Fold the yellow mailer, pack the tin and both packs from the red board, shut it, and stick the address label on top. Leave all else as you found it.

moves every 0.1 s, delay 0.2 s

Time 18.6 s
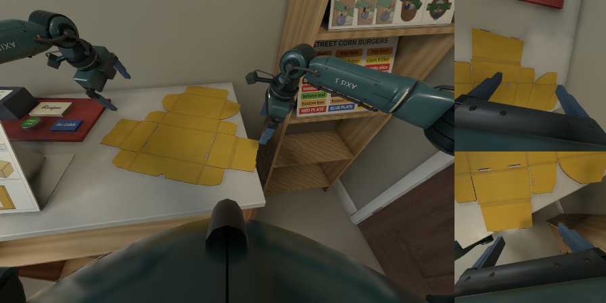C550 R527599360479597509513494599110e591546305 L414585383509593536521462590110e386527292 E500550

R483495513510504491500e473481510
R486495511510504492500e476481507
R489494510509503494500e481486505
R492494508507502495500e485489503
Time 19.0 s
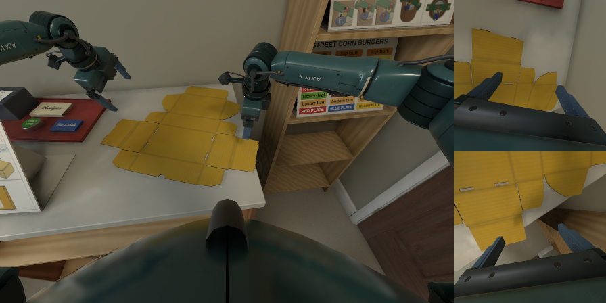C550 R515598367499597525520476595110e578537311 L414585383509593536521462590110e386527292 E500550

R494496506505502496500e487491502
R496498504503501498500
R498498502
R500499500501500500500
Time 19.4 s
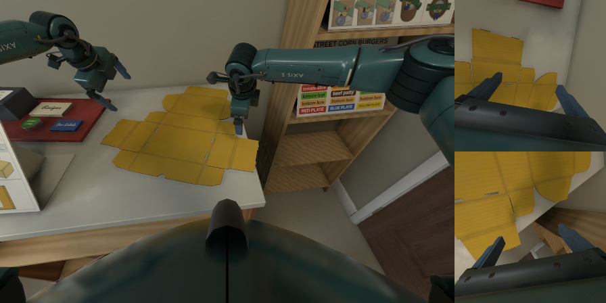C550 R512596370507594534521465591110e570532313 L414585383509593536521463590110e386527292 E500550

hold
hold
R501501500500500500486 L500501501500500501486
R500503500 L501506503
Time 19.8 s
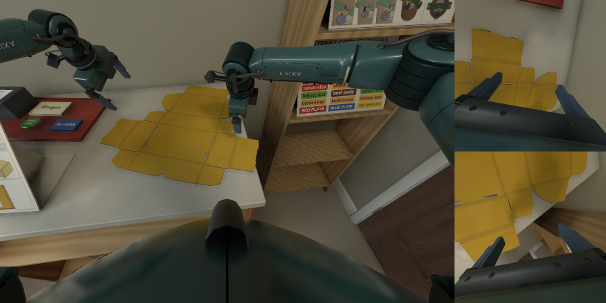C550 R511594371509593537521462590110e570531313 L414584383509593536521462590110e386527292 E500550

R500507500500500500472 L501511505500500500478
R500508500 L501514505
R500508500499500500476 L501514506500500500481
R500508500 L501514506
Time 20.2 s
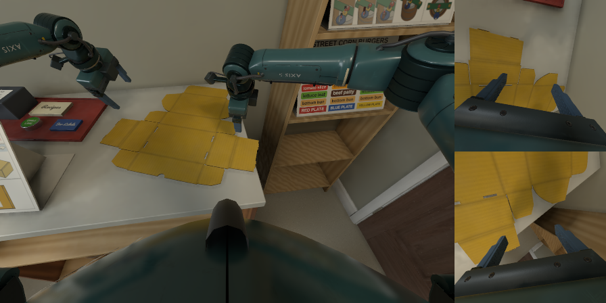C550 R511595371509593537521462590097e570531313 L414586384508593536522463590092e387528293 E500550

R500508500500500500481 L501513506500500500481
R499508500 L501513505
R499507500500500500481 L502513505500500500482
R500507500 L502514506
